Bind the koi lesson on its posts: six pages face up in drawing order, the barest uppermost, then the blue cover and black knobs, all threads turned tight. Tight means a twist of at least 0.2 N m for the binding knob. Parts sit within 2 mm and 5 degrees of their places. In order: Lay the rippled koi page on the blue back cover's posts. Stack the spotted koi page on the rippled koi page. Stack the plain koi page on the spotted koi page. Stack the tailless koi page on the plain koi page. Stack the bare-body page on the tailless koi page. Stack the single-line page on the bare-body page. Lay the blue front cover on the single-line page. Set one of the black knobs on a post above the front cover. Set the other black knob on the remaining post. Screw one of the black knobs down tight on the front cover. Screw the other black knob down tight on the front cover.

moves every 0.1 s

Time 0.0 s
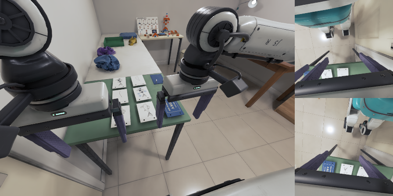C544 R526579303500600500403500474128e600524304 L466572280500600500403500474128e423466230 E485543

hold
B500500497
B500500489
B500500479
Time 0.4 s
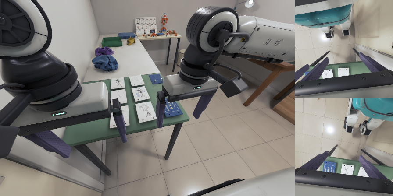C544 R526579303500600500403500474128e599524305 L466572280500600500403500474128e423466230 E485543

B500500468
R501500500 B500500458
L501500500 B500500449
B500500441
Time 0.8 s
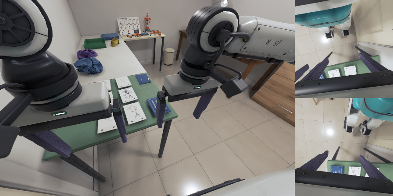C544 R526579303500600500403500474128e598524306 L466572279500600500403500474128e423466229 E485543

B500500434
B500500429
B500500426
B500500424
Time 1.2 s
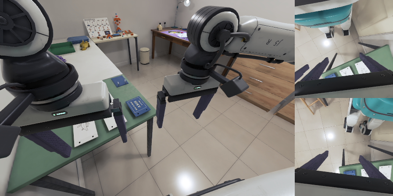C544 R526579303500600500403500474128e597524307 L466572279500600500403500474128e423466228 E485543

R501500499 B500500422
B500500423
R500500500 B500500425
B500500429
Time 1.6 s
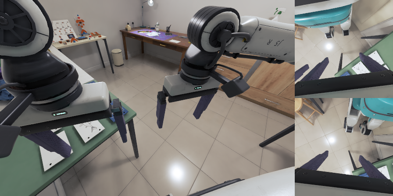C544 R526579303500600500403500474128e597524306 L466572279500600500403500474128e423466228 E485543

B500500434
B500500441
B500500448
B501500456
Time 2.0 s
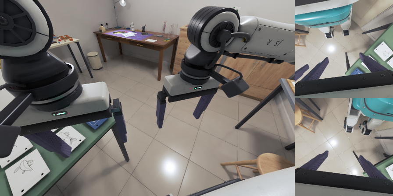C544 R526579303500600500403500474128e598524305 L466572280500600500403500474128e423466229 E485543

B501500466
B500500477
R499500500 B499500487
L499500500 B501500494
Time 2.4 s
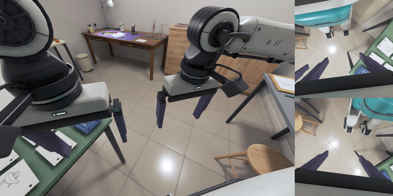C544 R526579303500600500403500474128e600524304 L466572280500600500403500474128e424466230 E485543

R499500500 L499500500 B508500491
B517500479
B526499466
B534499456
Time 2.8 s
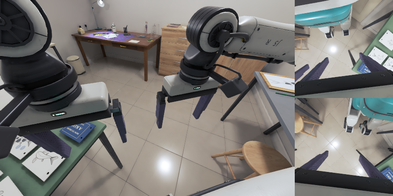C544 R526579303500600500403500474128e599524304 L466572280500600500403500474128e424466227 E485543

R501500501 L501500501 B542498447
B548497438
R501501501 B552497432
B556497427
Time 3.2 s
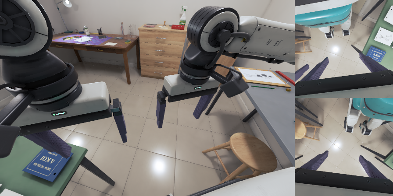C544 R526579303500600500403500474128e598524303 L466572280500600500403500474128e424466225 E485543

B558496425
B558495424
R501500500 B557496426
B555496429
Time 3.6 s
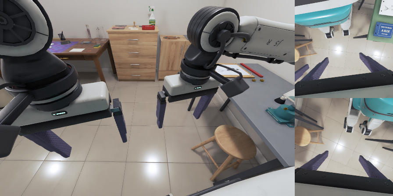C544 R526579303500600500403500474128e598524303 L466572280500600500403500474128e424466225 E485543

B551497434
B545497440
B539498449
B532499459
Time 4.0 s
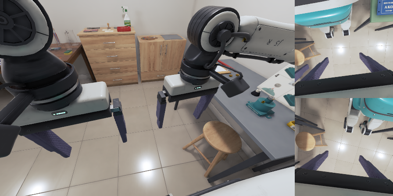C544 R526579303500600500403500474128e599524303 L466572279500600500403500474128e424466227 E485543

B523499469
R499500499 B514500481
B506500493
R499499499 B503500502
